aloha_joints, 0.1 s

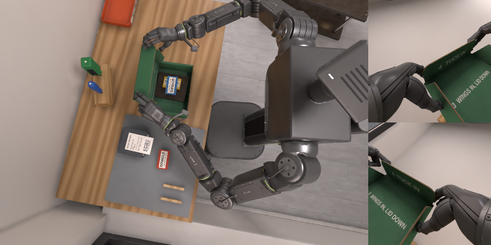R joints 7 54 -20 115 -9 -8 68, 557 -222 1041, 72 39 -57, 55 17 82, 65, tips 12 4 105, 17 82 105, 4 80 105, -11 77 102, -23 78 90. L joints 31 29 -48 108 -12 -22 58, 576 -7 1040, 64 -52 -56, -50 27 -82, 66, tips 13 -3 105, 20 -82 105, 5 -80 105, -8 -34 55, -18 -33 50. Torso joints 771. Base. Camera 420 180 1865, -1 -13 -99, -100 -6 2
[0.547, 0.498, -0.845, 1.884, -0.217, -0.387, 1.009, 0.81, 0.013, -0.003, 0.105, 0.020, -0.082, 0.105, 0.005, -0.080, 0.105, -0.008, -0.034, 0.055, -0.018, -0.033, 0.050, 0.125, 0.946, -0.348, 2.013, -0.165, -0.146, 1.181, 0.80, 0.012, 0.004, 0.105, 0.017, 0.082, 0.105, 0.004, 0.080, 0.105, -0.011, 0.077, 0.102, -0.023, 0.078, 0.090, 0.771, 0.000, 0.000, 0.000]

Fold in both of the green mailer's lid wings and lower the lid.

[0.500, 0.551, -0.846, 1.923, -0.240, -0.264, 0.993, 0.80, 0.016, -0.002, 0.105, 0.020, -0.080, 0.105, 0.005, -0.079, 0.105, -0.008, -0.033, 0.055, -0.018, -0.033, 0.049, 0.011, 0.935, -0.263, 2.030, -0.210, 0.001, 1.148, 0.64, 0.013, 0.011, 0.106, 0.018, 0.075, 0.107, 0.004, 0.077, 0.106, -0.011, 0.075, 0.102, -0.023, 0.077, 0.091, 0.771, 0.000, 0.000, 0.000]
